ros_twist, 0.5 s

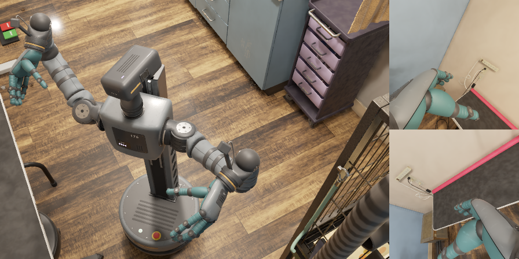R 195 -258 1317, 71 60 -38, 45 -79 -41, 96, tips 15 -12 123, 21 106 124, 4 106 125, -13 107 122, -28 104 102. L 425 290 1315, 33 -85 -41, -94 -31 -11, 95, tips 39 -1 125, 22 -111 122, 4 -112 125, -13 -109 121, -28 -104 102. Camera 779 454 2242, -54 -17 -82, -30 95 0

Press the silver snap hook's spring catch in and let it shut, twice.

right_twist: {linear: {x: 0.000, y: 0.000, z: 0.000}, angular: {x: 0.00, y: 0.00, z: 0.00}}
right_gripper: {position: 0.096}
right_thumb: {thumb_x: 0.000, thumb_y: 0.000, thumb_z: 0.000}
right_index: {index_x: 0.000, index_y: 0.000, index_z: 0.000}
right_middle: {middle_x: 0.000, middle_y: 0.000, middle_z: 0.000}
right_ring: {ring_x: 0.000, ring_y: 0.000, ring_z: 0.000}
right_little: {little_x: 0.000, little_y: 0.000, little_z: 0.000}
left_twist: {linear: {x: 0.000, y: 0.000, z: 0.000}, angular: {x: 0.00, y: 0.00, z: 0.00}}
left_gripper: {position: 0.031}
left_thumb: {thumb_x: -0.007, thumb_y: -0.142, thumb_z: -0.083}
left_index: {index_x: 0.007, index_y: -0.036, index_z: -0.029}
left_middle: {middle_x: 0.002, middle_y: -0.060, middle_z: -0.038}
left_ring: {ring_x: -0.008, ring_y: -0.055, ring_z: -0.037}
left_little: {little_x: -0.019, little_y: -0.026, little_z: -0.022}
